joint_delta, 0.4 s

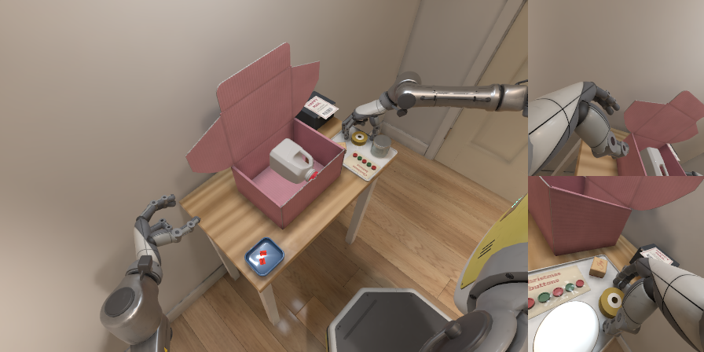R joints 13 52 -31 97 64 -46 -4, 569 -354 27, -9 15 -99, 86 50 -1, 73, tips 12 8 134, 26 97 136, 7 98 135, -10 43 71. L joints 10 69 -33 97 -20 19 158, 608 319 285, 16 -93 -34, -98 -17 0, 65, tips 12 -10 134, 26 -91 136, 7 -91 135, -11 -43 71. Torso joints 831. Base. Camera 201 370 860, 48 -35 -81, -68 -73 -9

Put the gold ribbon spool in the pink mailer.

R498497499498496503499496t500502500i500496500m500495500r499500500 L500500500500500500500501t500499500i500500500m500500500r500500500 B500500500
